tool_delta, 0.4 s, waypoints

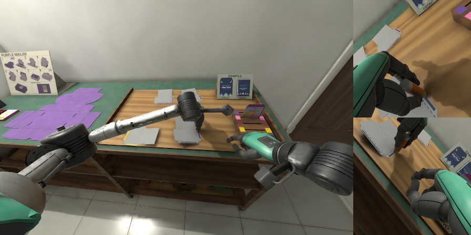R 188 389 224, -5 99 16, -27 -17 95, 0, tips 33 78 94, 29 110 121, 6 40 64, -10 37 58, -22 38 54. L 66 395 375, 7 100 4, -19 5 -98, 12, tips 15 -32 124, 21 -59 127, 4 -58 126, -20 -135 106, -20 -37 55. Base. Head 18 29. Camera 1205, -5 67 74, 100 7 0

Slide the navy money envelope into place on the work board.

R501500500500500500500t500500500i500500500m500500500r500500501l500500500 L502509502500500507488t501489497i499508497m500505498r500500500l500501501 B500500500 E497500
